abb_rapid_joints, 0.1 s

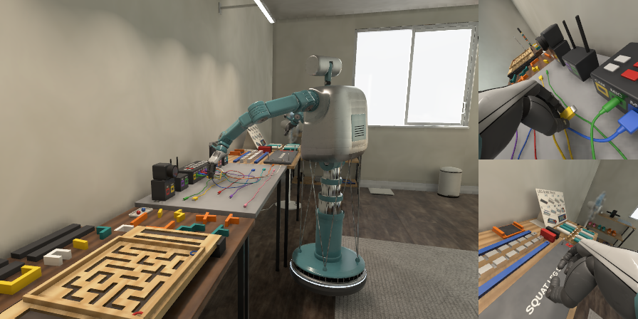R joints 32 24 -24 116 2 -98 82, 541 -235 187, 33 27 -91, 64 -77 0, 9, tips 18 30 106, 18 64 108, 6 43 74. L joints 55 78 -82 81 49 -76 139, 357 654 52, 14 7 -99, 46 -89 0, 10, tips 15 -32 125, 20 -61 126, 4 -53 125. Torso joints 349. Base. Camera -925 1715 436, 70 -69 -18, -71 -71 0
T_ROB_R: MoveAbsJ [32.2,23.7,-23.6,115.6,2.2,-98.4,82.2], vmax, fine, tool0;
T_ROB_R: g_MoveTo 9.0;
T_ROB_R: Set_thumb [17.6,29.9,106.1];
T_ROB_R: Set_index [17.5,64.3,108.1];
T_ROB_R: Set_middle [6.3,43.5,74.3];
T_ROB_L: MoveAbsJ [55.1,77.7,-81.6,81.4,49.4,-75.8,139.3], vmax, fine, tool0;
T_ROB_L: g_MoveTo 9.6;
T_ROB_L: Set_thumb [15.2,-32.4,124.6];
T_ROB_L: Set_index [19.6,-60.5,125.8];
T_ROB_L: Set_middle [3.8,-53.4,125.4];
Set_torso [349.1];
Set_base [0.0,0.0,0.0];

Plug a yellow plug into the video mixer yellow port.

T_ROB_R: Set_thumb [17.7,29.6,106.2];
T_ROB_R: Set_index [17.5,64.0,108.0];
T_ROB_R: Set_middle [6.2,43.4,73.7];
T_ROB_L: MoveAbsJ [55.1,76.3,-81.5,79.0,49.2,-75.1,138.6], vmax, fine, tool0;
T_ROB_L: g_MoveTo 0.0;
T_ROB_L: Set_thumb [17.2,-51.4,118.6];
T_ROB_L: Set_index [20.6,-47.5,120.8];
T_ROB_L: Set_middle [4.8,-47.4,122.5];
Set_base [0.1,-0.1,0.0];
